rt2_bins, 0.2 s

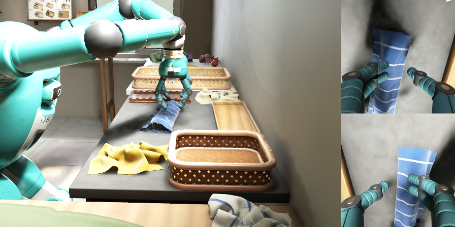R 566 -61 77, 1 0 -100, -100 0 -1, 34, tips 0 -26 145, 12 25 146, -12 25 146. L 567 93 76, 1 0 -100, 100 0 1, 33, tips 0 26 145, 12 -25 146, -12 -25 146. Base. Camera 609 -1269 391, -4 96 -27, 100 4 0

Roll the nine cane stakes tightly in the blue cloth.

0 127 128 127 128 128 128 179 128 126 128 128 129 128 128 130 128 128 128 127 128 128 126 179 128 130 128 128 126 128 128 126 128 128 128 128
